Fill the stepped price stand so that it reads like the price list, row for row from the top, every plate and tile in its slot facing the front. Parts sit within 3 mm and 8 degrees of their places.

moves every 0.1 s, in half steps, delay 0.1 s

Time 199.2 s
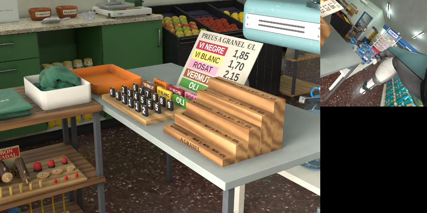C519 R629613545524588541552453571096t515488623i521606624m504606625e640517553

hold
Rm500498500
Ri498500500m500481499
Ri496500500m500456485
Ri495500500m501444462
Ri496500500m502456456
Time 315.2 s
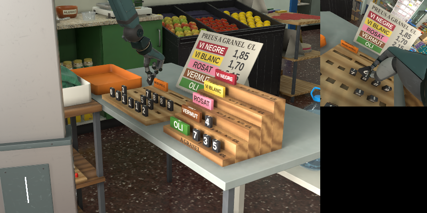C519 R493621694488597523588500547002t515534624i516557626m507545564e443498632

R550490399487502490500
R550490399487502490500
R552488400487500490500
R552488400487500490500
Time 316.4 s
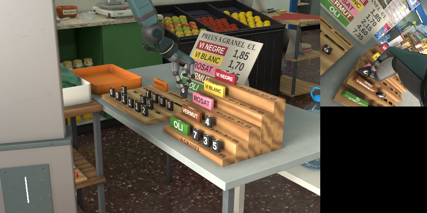C519 R524614633510599494588494547002t515534624i516557626m507545564e453488603

R550490397483500489500
R550490397483500489500
R550494399483500489500
R550500399483500489500
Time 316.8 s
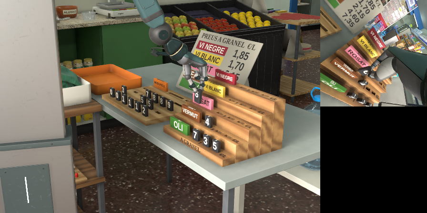C519 R534612612518597483587493548002t515534624i516557626m507545564e456487594

R550516404483500489500
R549534412485500489500
R540554434488500493500
R530562458491500494500
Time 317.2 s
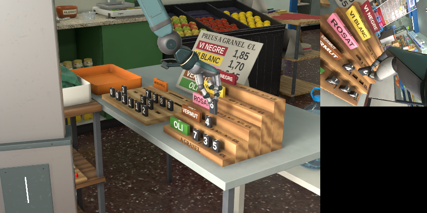C519 R544617593524593472587492549002t515534624i516557626m507545564e462492587

R517554479
R507540492
R503522499
hold
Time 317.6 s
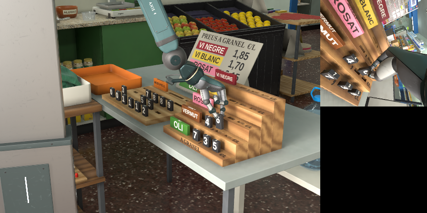C519 R548627589526592470587492549002t516534624i516557626m507545564e468502585

hold
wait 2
R499502502
R500506504
R500508506499498502500
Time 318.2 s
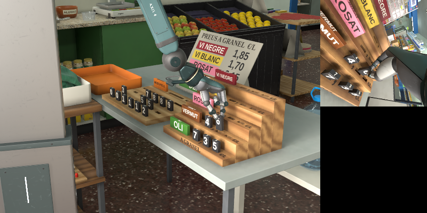C519 R548627589526592470587492549002t516534624i516557626m507545564e469503585

R500510504
R499510502
R500512500
R501510498
